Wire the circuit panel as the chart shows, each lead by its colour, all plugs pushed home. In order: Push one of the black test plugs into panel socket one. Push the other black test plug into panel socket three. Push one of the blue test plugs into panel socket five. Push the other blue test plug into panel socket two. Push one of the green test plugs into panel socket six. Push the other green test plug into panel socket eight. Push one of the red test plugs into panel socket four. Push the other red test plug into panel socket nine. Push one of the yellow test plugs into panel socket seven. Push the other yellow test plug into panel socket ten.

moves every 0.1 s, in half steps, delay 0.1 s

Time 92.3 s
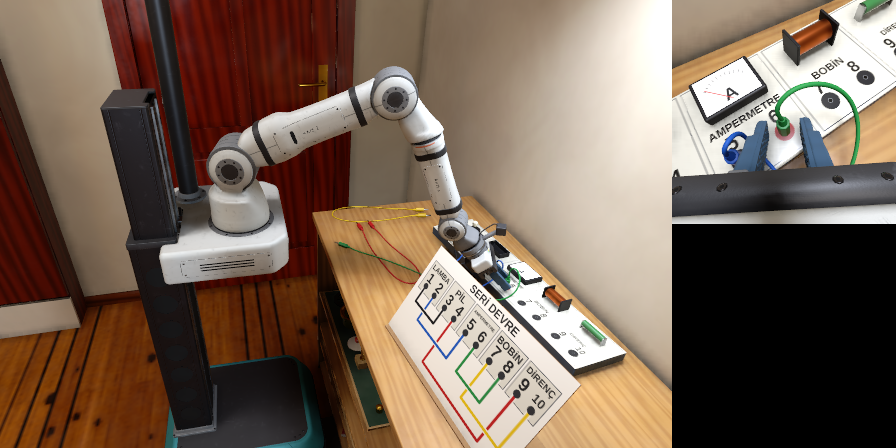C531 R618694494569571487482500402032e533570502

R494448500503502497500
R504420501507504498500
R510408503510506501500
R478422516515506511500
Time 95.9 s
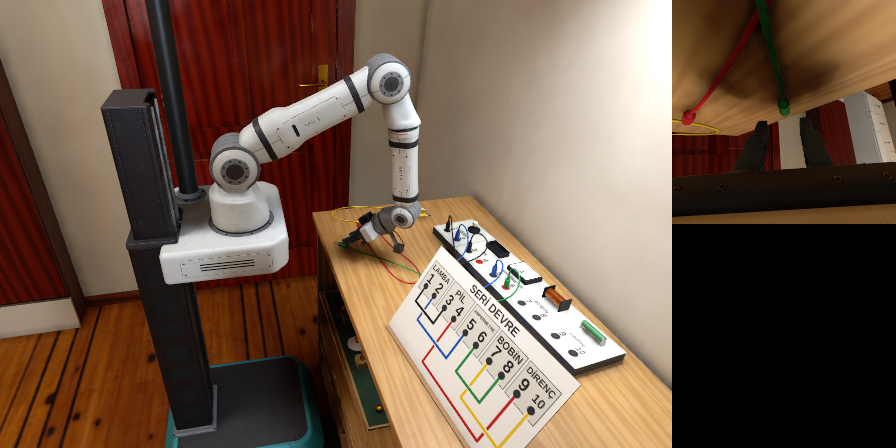C531 R512697549435565540448500415032e530568521

R492520506
R494512504
R495510503
R497510501
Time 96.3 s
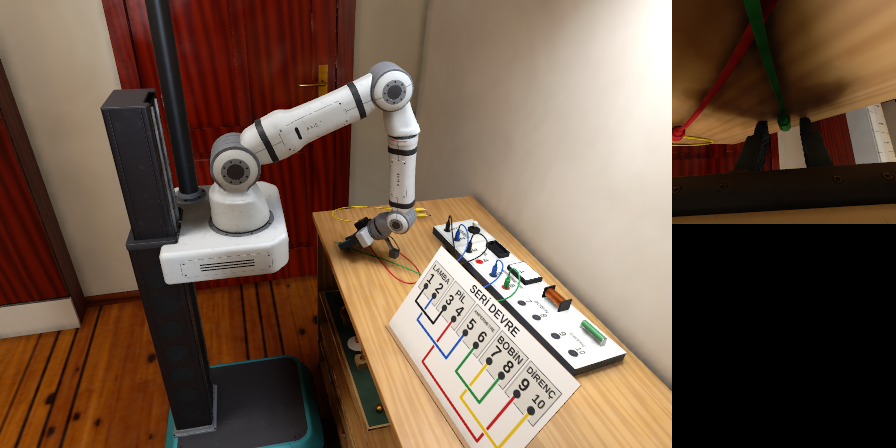C531 R510702550434564539448500414032e532572523

R500506500
hold
hold
R500504500498500499468
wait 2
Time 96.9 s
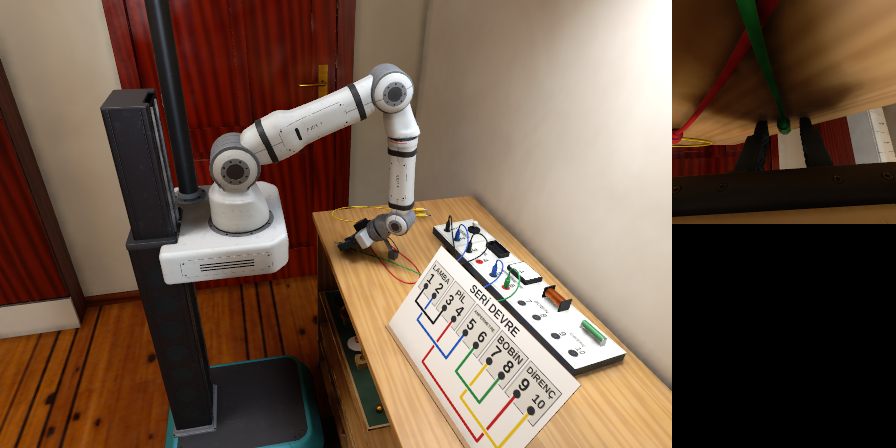C531 R509702550434564540448500414032e533573523

hold
hold
hold
hold
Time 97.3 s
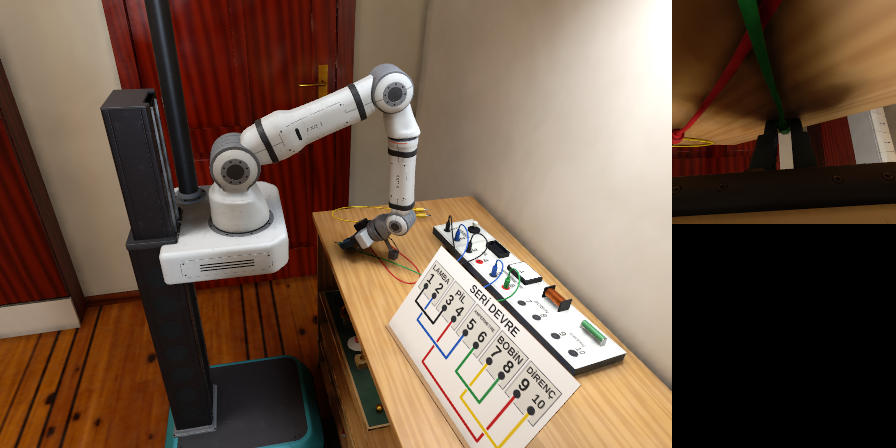C531 R509702550434564540448500414013e533573523

hold
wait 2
R498480499499500496500
R499452497499500489500
R501422496503502478500
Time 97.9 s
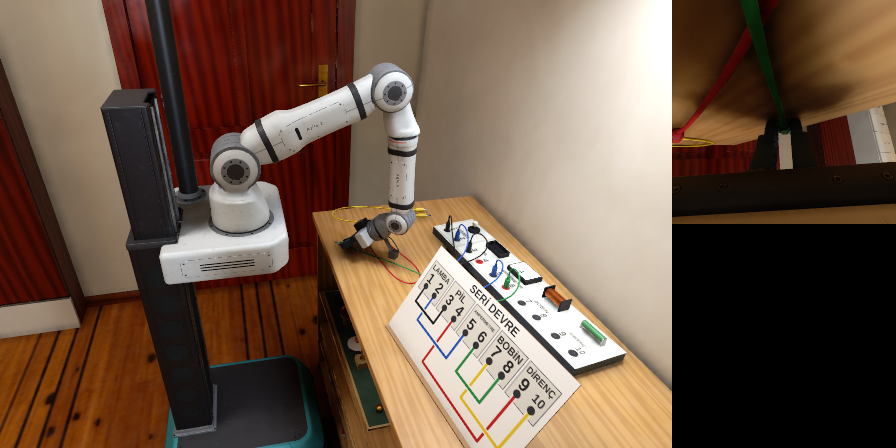C531 R509701550435565540448501415012e532571523

R506406496505502470500
R514400490505502466500
R522402484504506461500
R540410473503510457500
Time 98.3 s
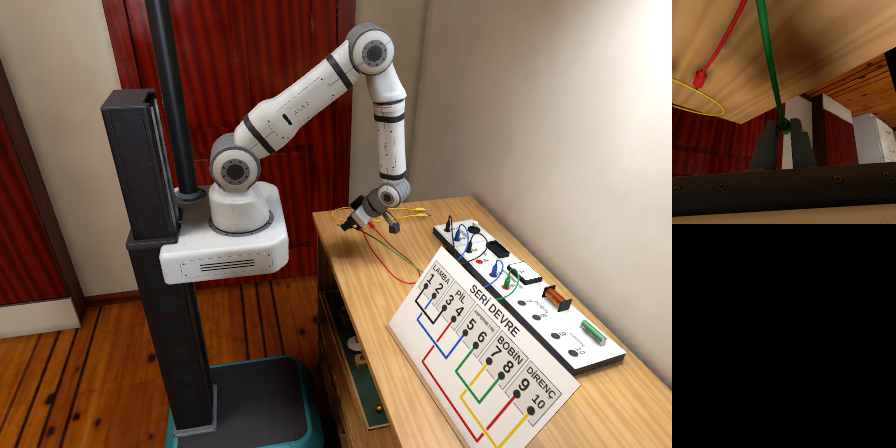C531 R511682549450576543448514415012e517548519

R558424462500512456500
R577450449496514459500
R588474442495516463500
R597488439494516467500
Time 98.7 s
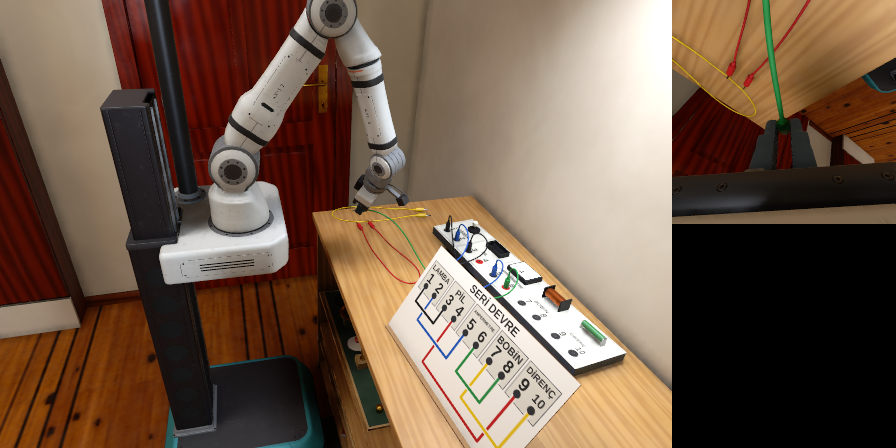C531 R523666541481587546449531420012e498530510

R599496440491514470500
R599500440489510469500
R599500442486510470500
R599500440484510472500
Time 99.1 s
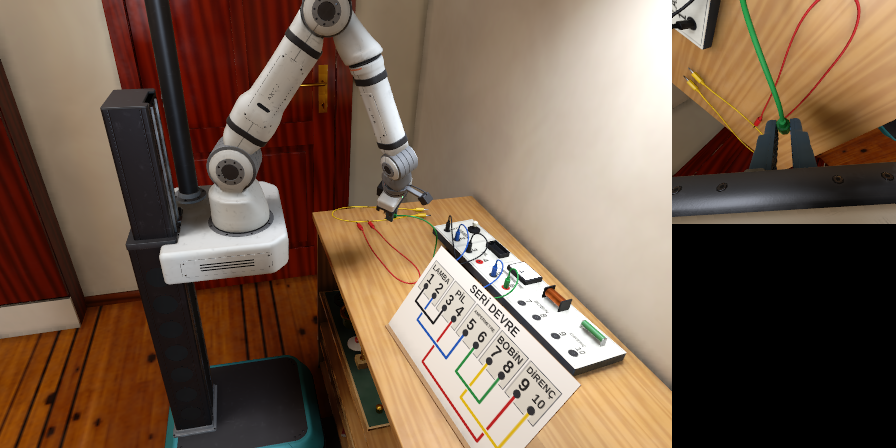C531 R545664528507590542449540423012e497529504

R599502440484508472500
R599502442483506474500
R599500442481506475500
R599500442480506477500
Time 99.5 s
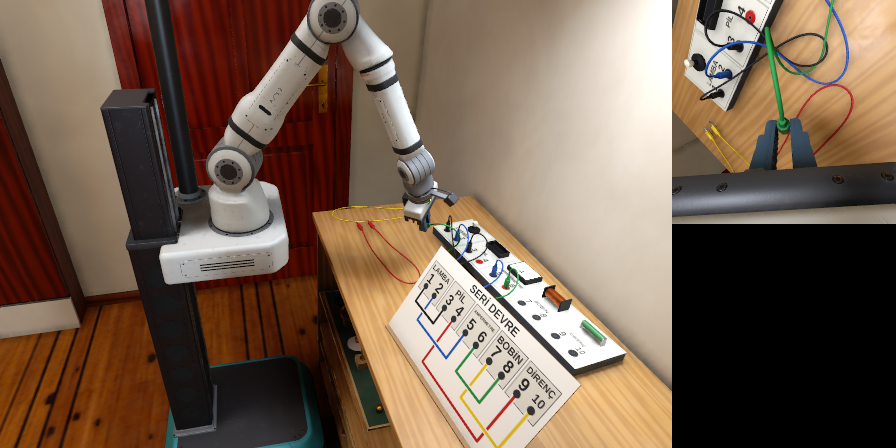C531 R566664515528591531453541422012e501532501

R601500442480504477500
R601500442480504479500
R598500443479506481500
R598500443479506481500
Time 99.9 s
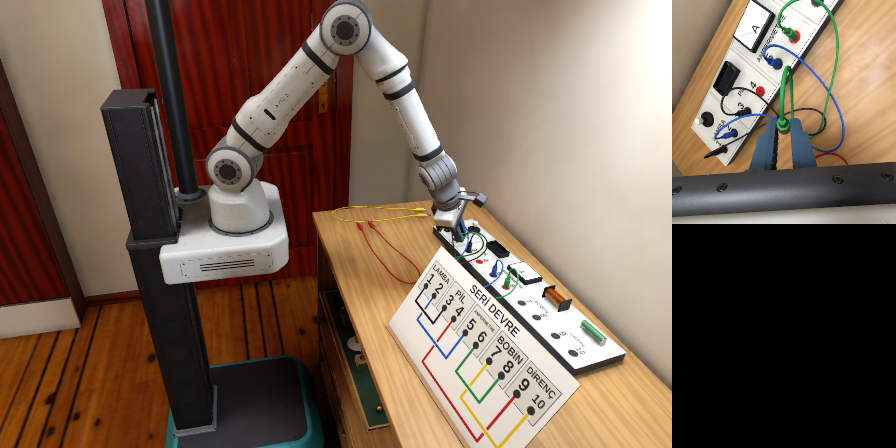C531 R588664503544588517457537418012e507537498

R601500442479504481500
R601500442478504482500
R598498443478506482500
R596498445478508482500
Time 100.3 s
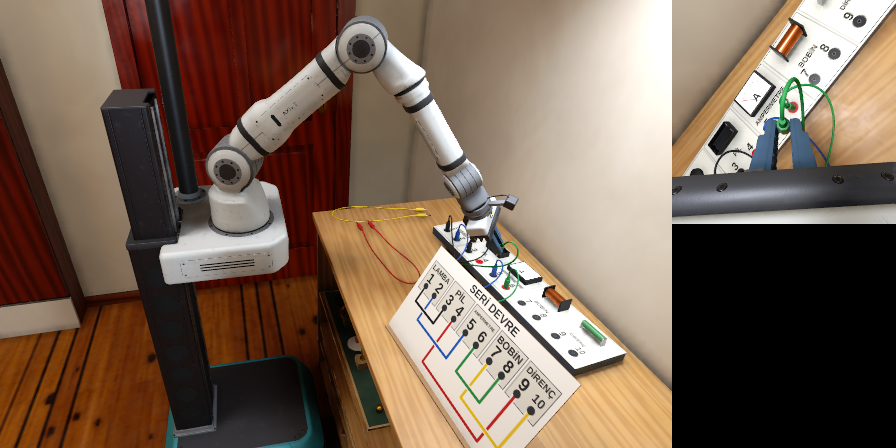C531 R609664490556583502459530414012e516545496

R593498446480508485500
R589500438479508487500
R582502430478510489500
R530514432479510500500
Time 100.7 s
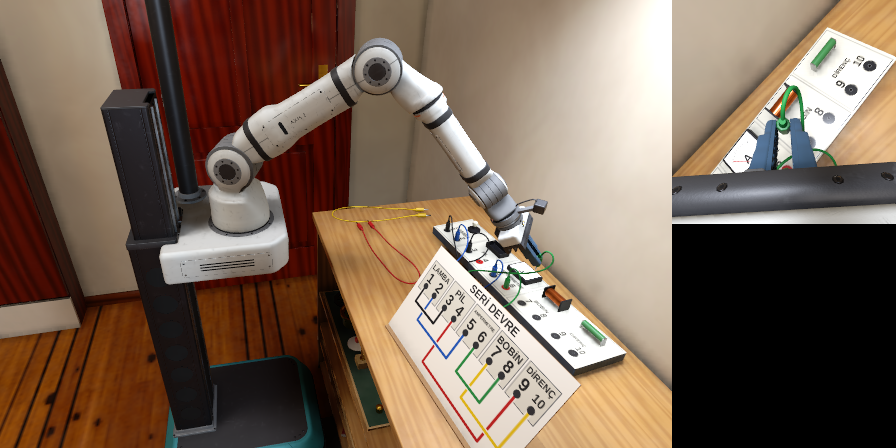C531 R629664478565575486457521412012e524556494

R470530442482510511500
R455556462482508515500
R474586483486506517500
R496586499492502512500
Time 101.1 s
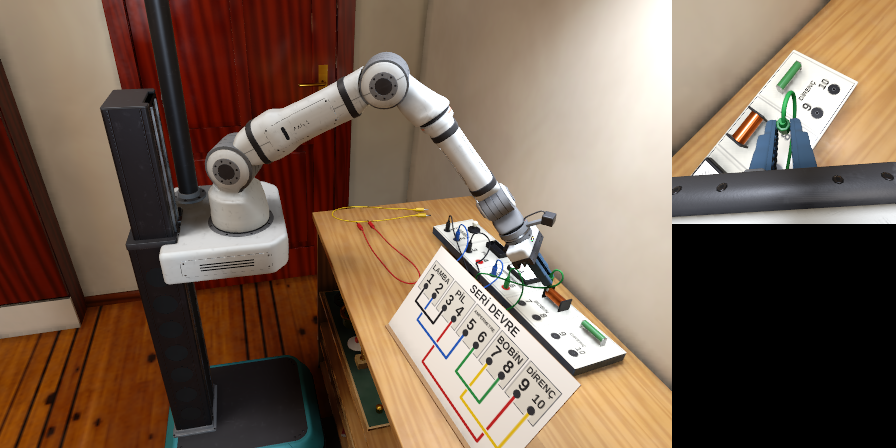C531 R628671465560575471450507414012e527562492

R507558504496500507500
R503526503
R501510503
hold
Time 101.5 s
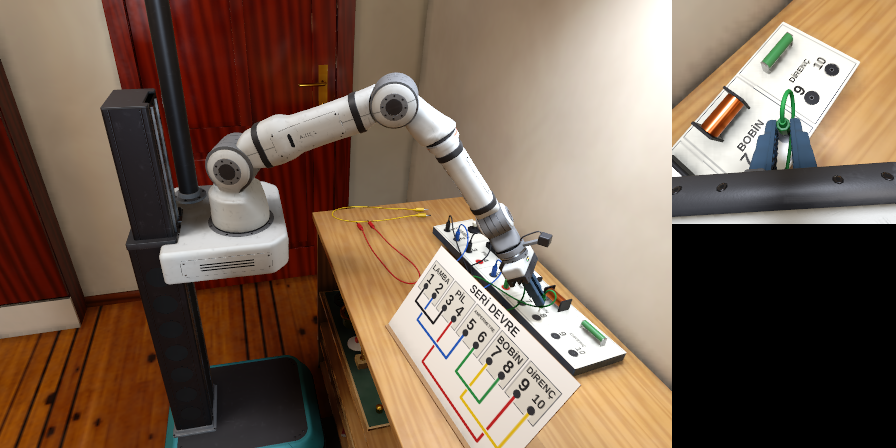C531 R628684465555577467449500414012e533571493

hold
R498506499
R498514499501500498500
R500516500
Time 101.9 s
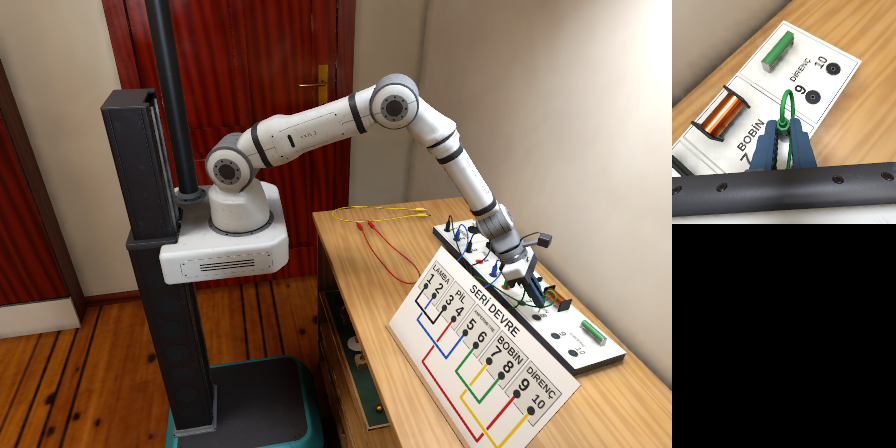C531 R628685465555577467449500414012e533572492

R500514500
R500512500
R500510500
R500508500
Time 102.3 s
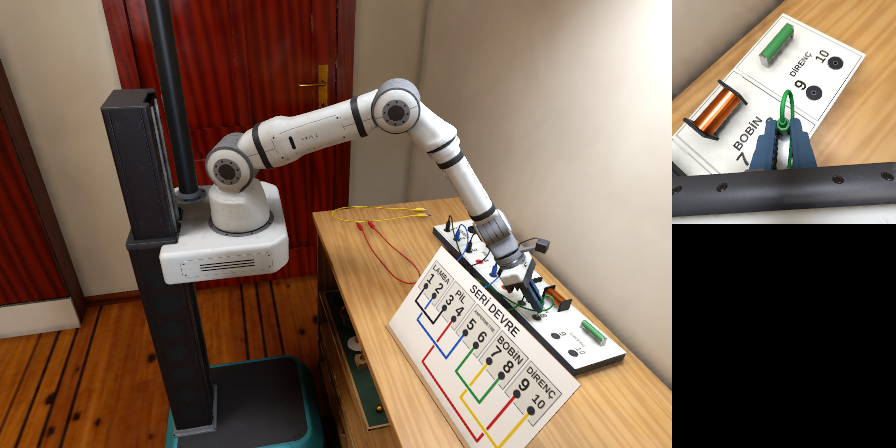C531 R628689465555577468449500414012e534574492

R500508500
hold
hold
hold
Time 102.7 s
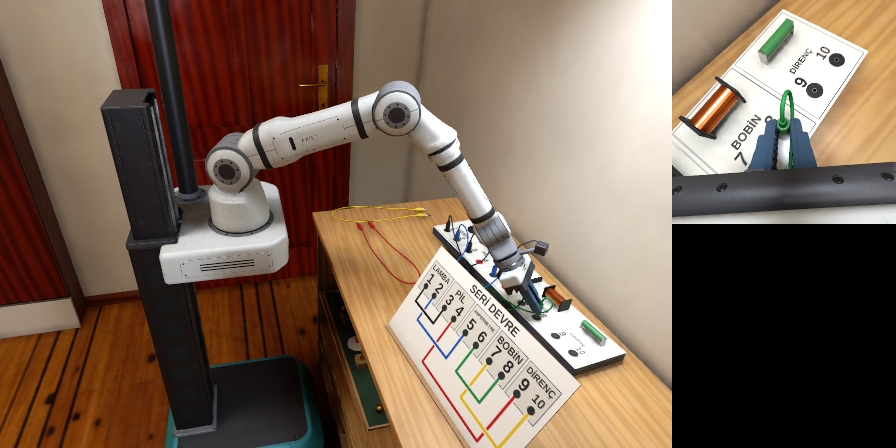C531 R628690465555577468449500414012e534575492

hold
R500506500
R500512500
R500518500
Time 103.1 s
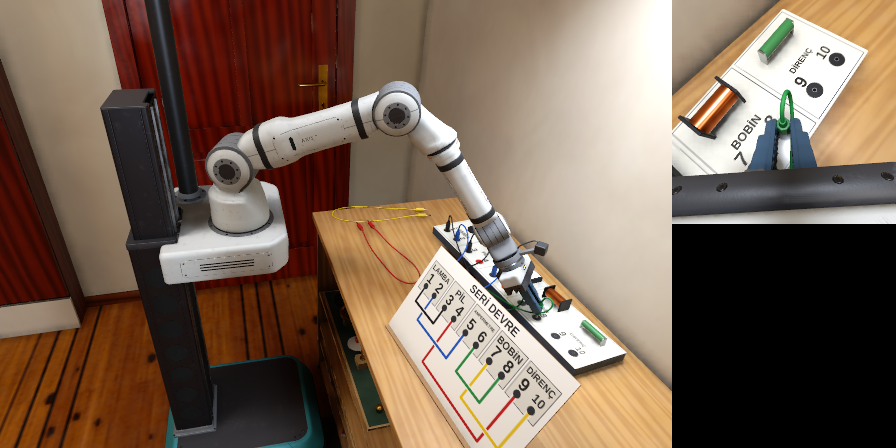C531 R628690465555577467449500414012e534575492

R500522500
R500520500
R500522500
R500524500
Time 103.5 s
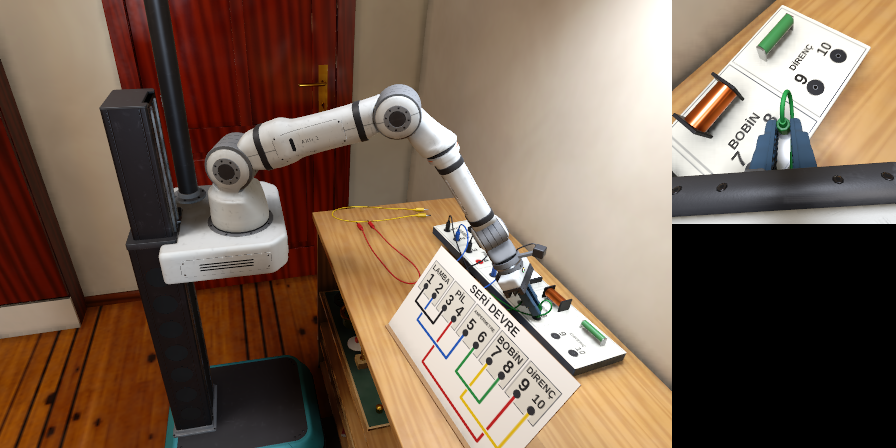C531 R628692465556576467449500414012e535577492

R500524500
R498518499
R498516499
R498512499
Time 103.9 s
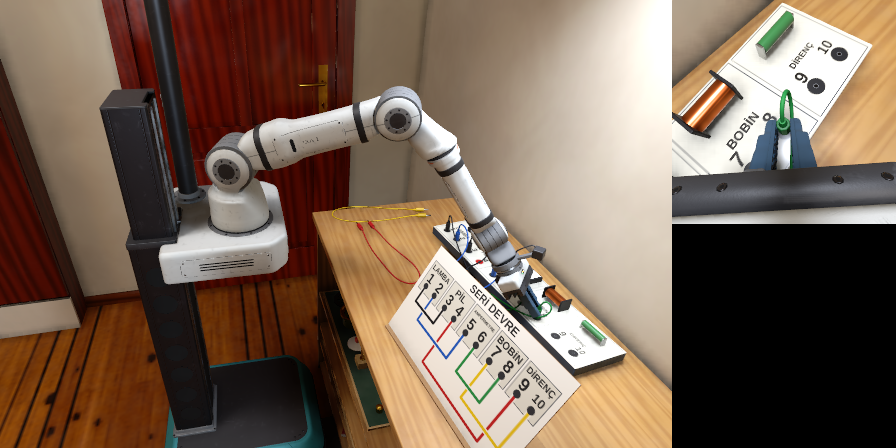C531 R628693465556576467449500414012e535578492

R498508499
R498506499
hold
hold
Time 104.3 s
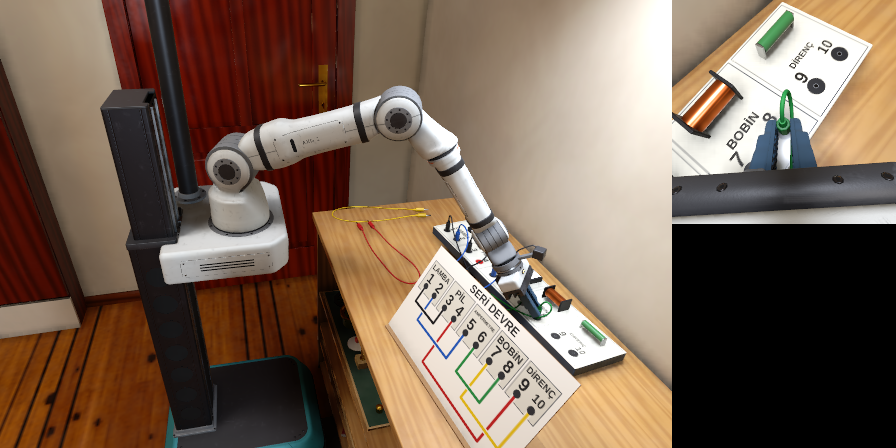C531 R628693465556576467449500414012e535578492

R498504499
R498504499501500503520
hold
hold
hold
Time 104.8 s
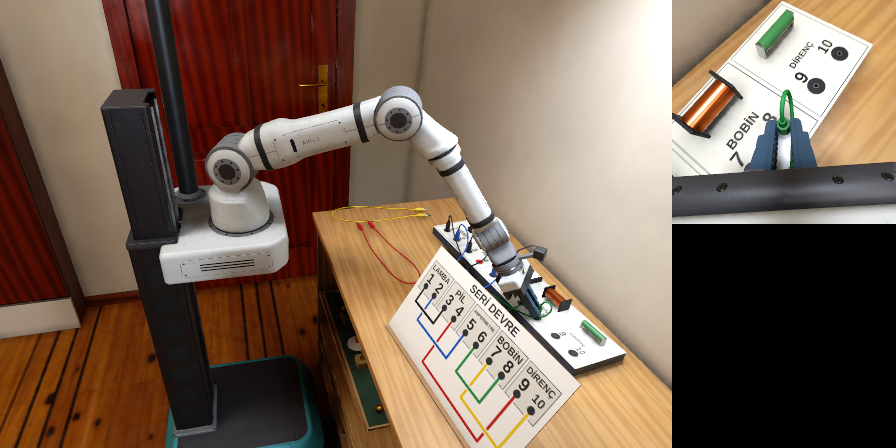C531 R628694465555577467449500414017e535578492

hold
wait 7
R500498500
hold
hold
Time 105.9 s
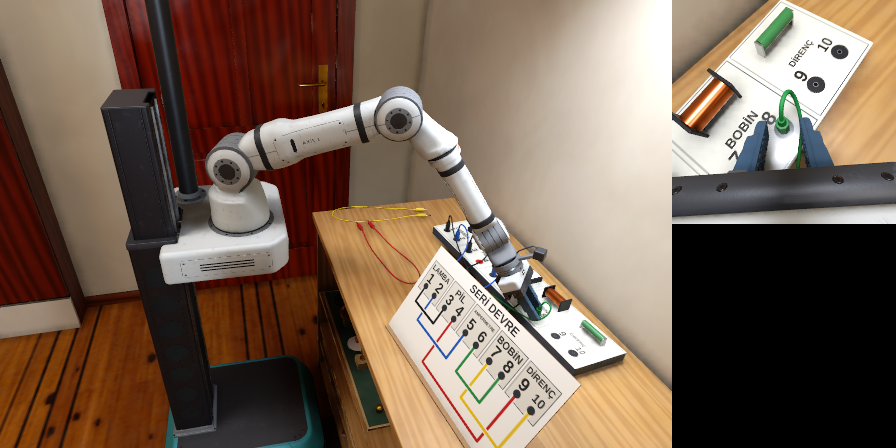C531 R628694465555577468449500414032e535578492

hold
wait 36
R492478506
R482452511503500499500
R475424517510502495500
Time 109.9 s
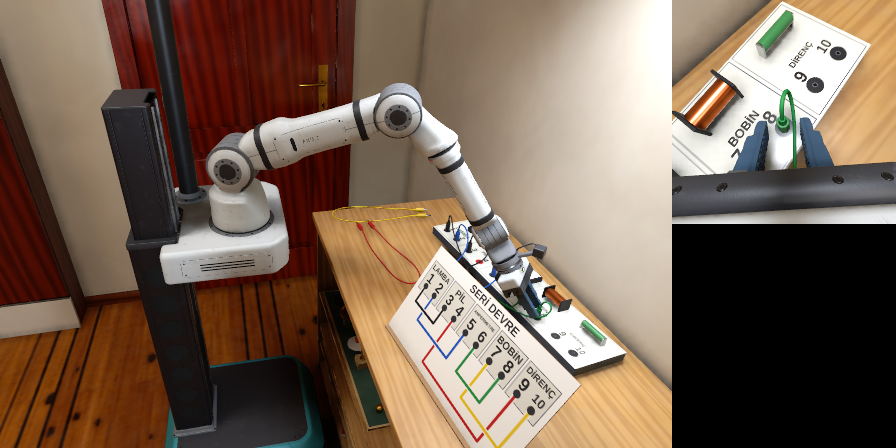C531 R627691466555577468449500414032e535576492

R469412524519504494500
R459420541525506493500
R447438559530506497500
R438464575533506502500
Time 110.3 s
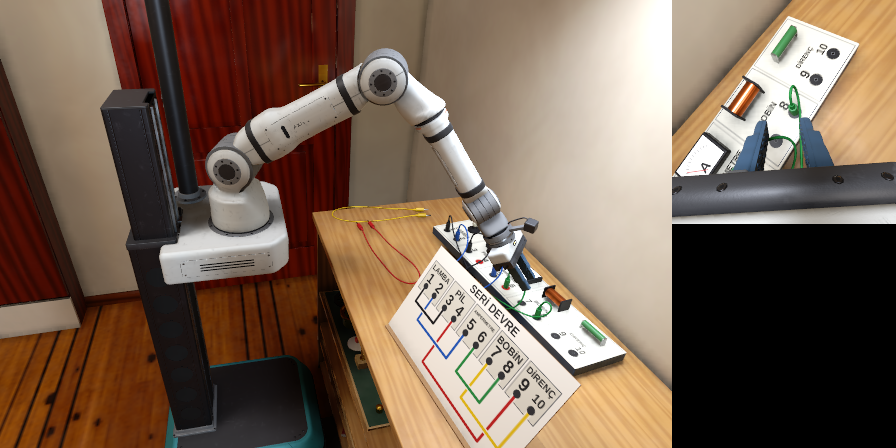C531 R619674473558579478447516417032e526559493

R431486583534506507500
R428498586533506509500
R429502589534506511500
R427504590534506513500
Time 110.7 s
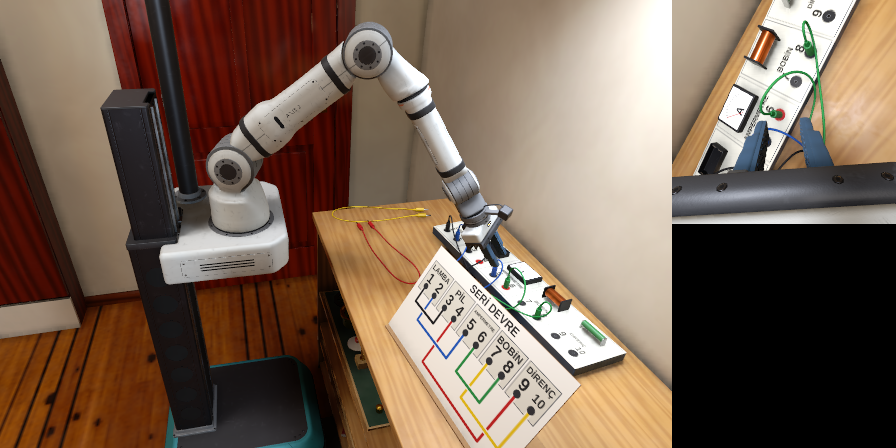C531 R605670491553585495441532426032e518547498

R427504590533504515500
R429502590531504514500
R427504588531506516500
R429504590532506519500
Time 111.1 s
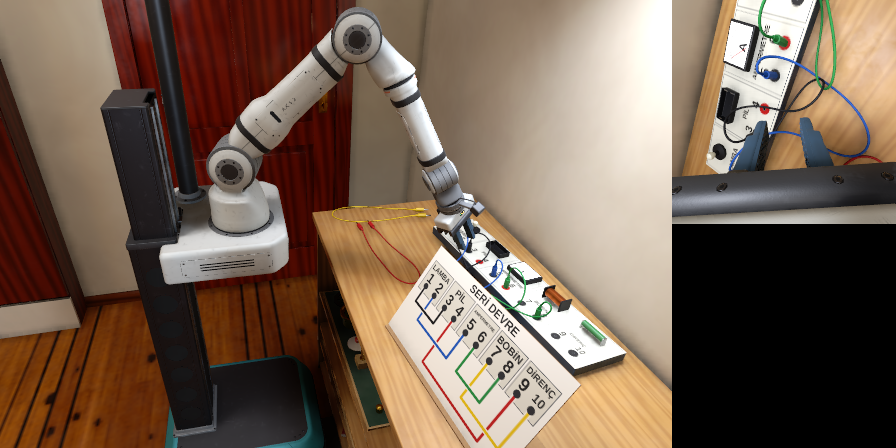C531 R589670510544589514435542437032e512541502

R429502590531506521500
R429502590529504522500
R429502590527504521500
R429500589526504523500
